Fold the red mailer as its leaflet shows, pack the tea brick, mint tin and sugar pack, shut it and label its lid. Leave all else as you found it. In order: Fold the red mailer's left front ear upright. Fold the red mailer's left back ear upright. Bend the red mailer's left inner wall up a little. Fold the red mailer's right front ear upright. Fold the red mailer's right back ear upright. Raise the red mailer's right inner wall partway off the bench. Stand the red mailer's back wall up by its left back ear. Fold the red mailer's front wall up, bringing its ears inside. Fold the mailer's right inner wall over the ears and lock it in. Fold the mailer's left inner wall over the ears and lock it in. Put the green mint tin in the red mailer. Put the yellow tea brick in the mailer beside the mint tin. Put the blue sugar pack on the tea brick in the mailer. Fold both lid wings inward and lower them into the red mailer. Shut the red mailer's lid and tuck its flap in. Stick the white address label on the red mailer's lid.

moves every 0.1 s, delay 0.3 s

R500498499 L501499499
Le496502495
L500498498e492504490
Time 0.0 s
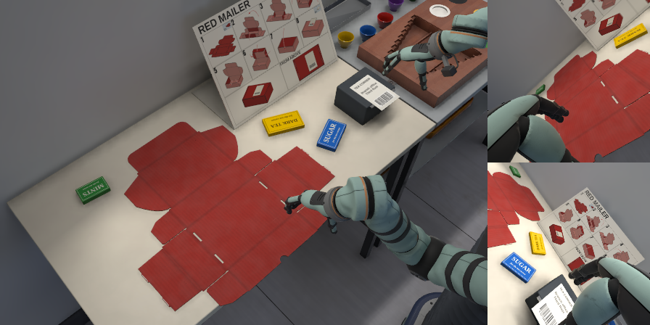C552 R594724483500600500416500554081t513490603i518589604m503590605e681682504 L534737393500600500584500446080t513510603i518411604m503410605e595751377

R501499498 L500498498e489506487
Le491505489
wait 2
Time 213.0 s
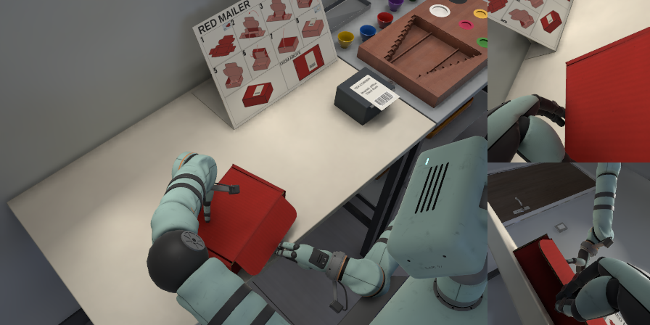C552 R519770390433560545438422511000t513536604i518544605m504540604e612760424 L476758414502596473510472404072t513502604i517417605m503419605e477676338

R492490505i500498499 L503498499494501499500i503510502
R492489505 L502498499494501499500i503511502
R492489506499500498500 L502498499495501499500i503511502
R492488506498500497500 L502498499495501499500
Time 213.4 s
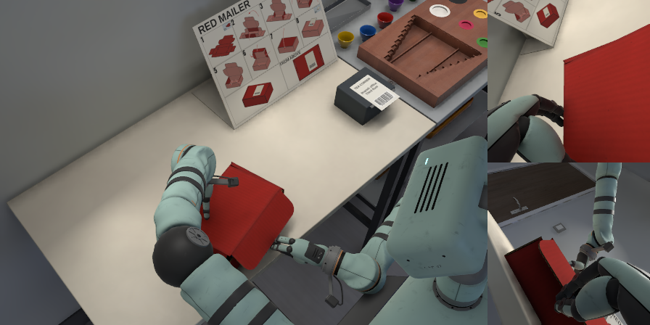C552 R516766392433559545438422510000t513535604i518544605m504537603e610758426 L476757414503594466510466407074t513502604i516413604m503419605e478677340

R493488505498500498500m500502501 L502497499495501499500
R493488504498500498500 L502497500495500500500i502507501
R492487505498500497500i499497499e490493505 L501497500495500500500
R490485507496500495500e487491507 L501498500496500499500i502505501
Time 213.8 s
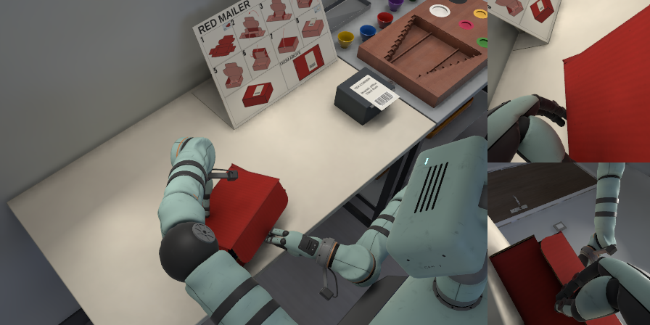C552 R513762394434561545437423511000t513536604i518544605m503538604e607757427 L476756414504591458509458410071t513502604i518419605m503419605e480679343

R488483508495500492500e485491506 L501498499496500499500i501504501
R488486507495500493500i500497499e487493504 Li501503500e502509504
R492490505497500496500m500502501e491494503 Li500502500
R499491500498500498500t500499499i501501500m500506501e495497502 Lt500500501
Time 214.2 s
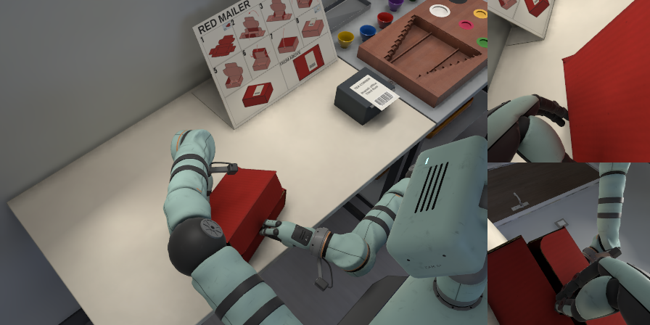C552 R510758397438566542433427515000t513536604i517544605m504539604e604754429 L476756415505588452509452413070t513502604i519421606m503419605e482682346

R506489496t500491500i500509500m500510501 Li500501500
R509488494t500486500i500513500m500519503 L501499498501500500500i500499500
R509489493i500513500m500517501
R503495498i500511500m500515501 Lt502497501i500498500
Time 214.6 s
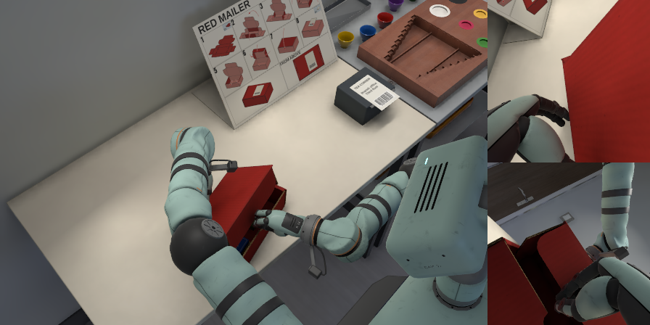C552 R507753399443573538427434518000t513535604i518544605m504539604e600753430 L476756415506586450509450414070t512504604i519422606m503419605e483683347

R497501503i500508500m500512500 L500500499501500500500t504496501i500498500
R494504505m500510501 Lt505495501i499498499
R494504504m500509501 Lt506494501i499498499
R497501502m500507502 Lt504494502i499501500m500501500
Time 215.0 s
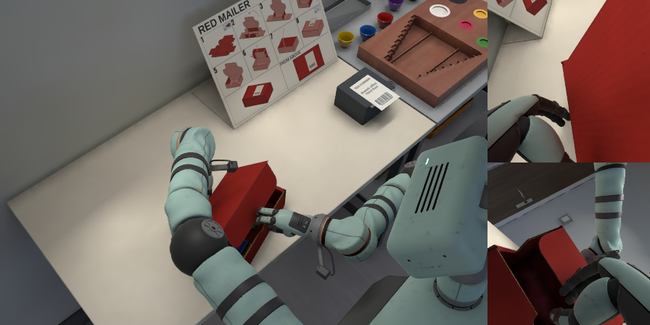C552 R510750397443573538427434518019t513523604i518556605m504554604e600754429 L476755415505586450509450414073t509506604i518421606m503419605e483683347

Lt504489502i500505501m500502500
hold
Ri500499501m500504502 Lt504490502i500503501
Ri500498500 L501500498t504493501
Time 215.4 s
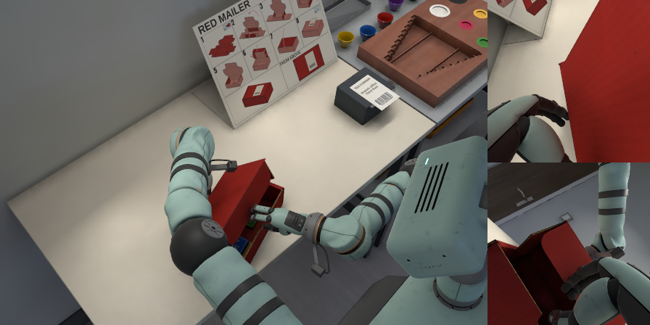C552 R508752399443573538427434518026t513521604i518560605m504560604e600753430 L476755415505586450508450414074t509506604i517419605m503419605e483683347

R499498498500496500500i500497500m499503502 L501501495503496501500t504495501i501500500m500499500
R498497496500492500500m499503502 L501501492504492501500t504497501
R498496496501490500500m500503502e502481517 L501502491504490500500
R498496496501491500500m500504502e502481516 L500502491505490500500t506497501i500499500
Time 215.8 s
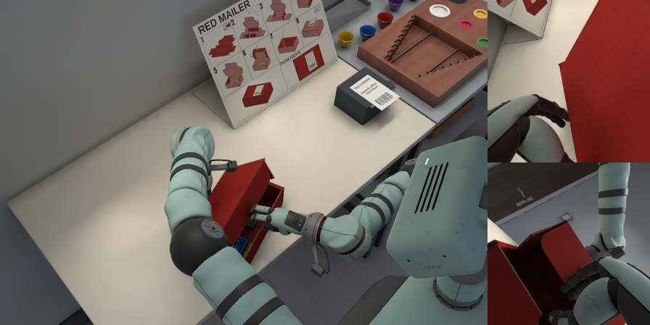C552 R508752399443573538427434518026t513521604i518560605m504559605e600753430 L476755415505587451509450414070t508504604i517421606m503421605e483683347

R500501497500494500500 L500502494505494501500t508496501i500497499m500498500
R503507496 L501503496506497501500t510494502
R504510497 L502503497506499501500t511492502
R503510497m501505501 L502503497506499501500t511492502i500499500
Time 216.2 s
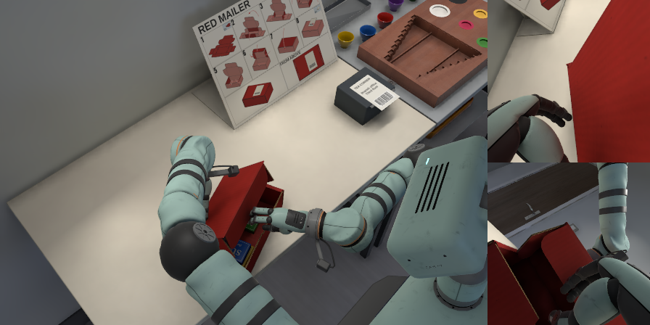C552 R507751398439573531426434508024t513521604i518558605m503557606e602747436 L476755412510589456520455413075t505508603i518421606m503420605e480678343

R503509498 L501503497506499501500t511491502
R502507498m501505500 L501503497506499501500t512490502
R501506499 L502503498505499501500t511489502
R501505499m500505500 L502503498505499501500t511489502
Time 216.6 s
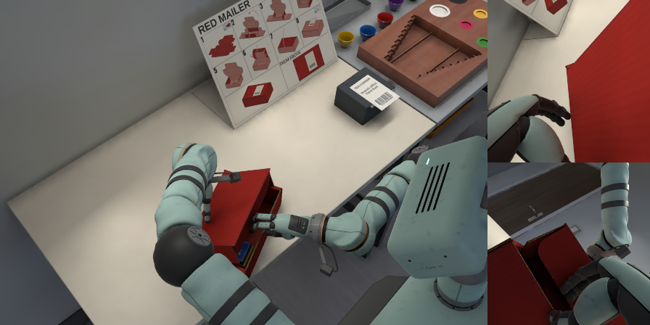C552 R509756396438573530426434507024t513521604i518558605m503558606e604748435 L476756411509592463522462410076t509507603i518418605m503418605e478676340

R501502499 Lt511488502
Lt510487502
Rm499507501 Lt510487502
Lt510487502
